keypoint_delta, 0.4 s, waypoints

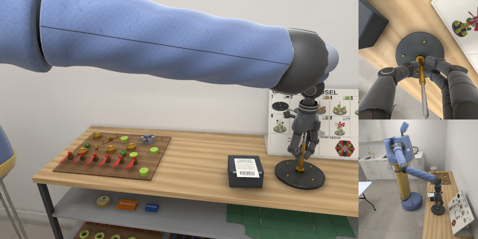R 430 541 830, 0 100 0, 84 0 54, 9, tips 0 -8 175, 15 26 178, -15 19 176. Base. Camera 638, -2 41 91, 100 5 0

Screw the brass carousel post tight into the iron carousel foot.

R504500507505500518497500480t500522488i500500500m500477491 B500500500
